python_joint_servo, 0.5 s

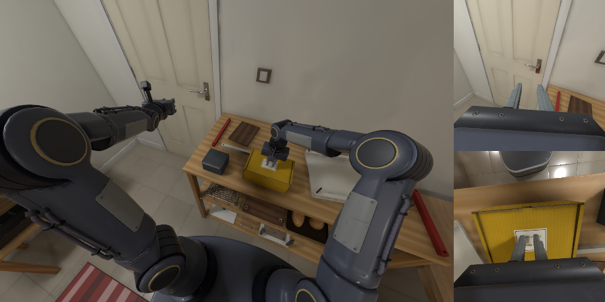R joints -11 47 10 82 -33 60 -135, 539 -78 988, 4 -1 -100, 14 99 -1, 16. L joints -36 10 -60 107 -30 -14 17, 575 421 1235, 94 23 -27, 24 -97 0, 30. Torso joints 574. Base. Head 14 48. Camera 50 20 1586, 64 16 -75, 25 -97 0
right.servo_j([-0.191, 0.819, 0.183, 1.430, -0.572, 1.054, -2.360])
right.gripper.move(0.016)
left.servo_j([-0.634, 0.169, -1.056, 1.866, -0.526, -0.249, 0.297])
left.gripper.move(0.030)
torso.move(0.574)
base.move(0.000, 0.000, 0.000)
head.move(0.249, 0.841)

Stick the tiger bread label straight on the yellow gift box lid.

right.servo_j([-0.189, 0.845, 0.175, 1.437, -0.580, 1.023, -2.342])
